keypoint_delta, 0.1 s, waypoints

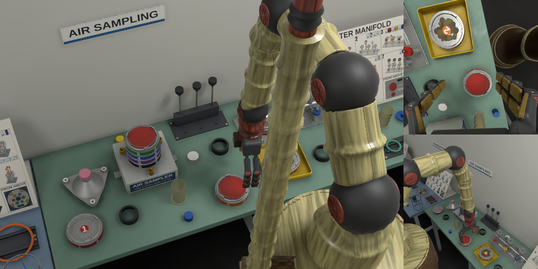R 146 1398 984, 0 100 1, 12 1 -99, 124. Base. Camera 1500, 0 78 62, 100 -1 0

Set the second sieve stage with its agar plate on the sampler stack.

R470520481480501494520499502 B500500500
